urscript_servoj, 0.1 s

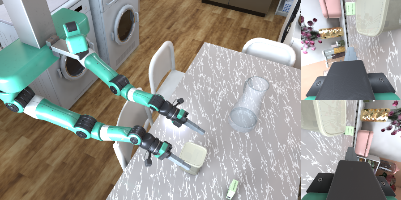R joints -10 66 41 -13 -39 -76, 742 -98 146, 93 3 -37, 37 -1 93, 0. L joints -12 66 41 -20 -41 -69, 738 93 147, 93 2 -37, -37 -2 -93, 0. Torso joints 71. Base. Camera 826 -607 1115, -30 59 -75, 89 45 0
servoj([-0.1816, 1.1465, 0.7082, -0.2226, -0.6797, -1.3188]) # right
rq_move(255) # right
servoj([-0.2155, 1.1438, 0.7195, -0.3441, -0.7129, -1.2055]) # left
rq_move(255) # left
set_torso([0.071])
set_base([0.000, 0.000, 0.0000])

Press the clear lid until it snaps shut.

servoj([-0.1784, 1.1415, 0.7202, -0.2166, -0.6790, -1.3259]) # right
servoj([-0.2123, 1.1396, 0.7294, -0.3394, -0.7086, -1.2070]) # left
rq_move(254) # left
set_base([0.000, 0.000, 0.0001])
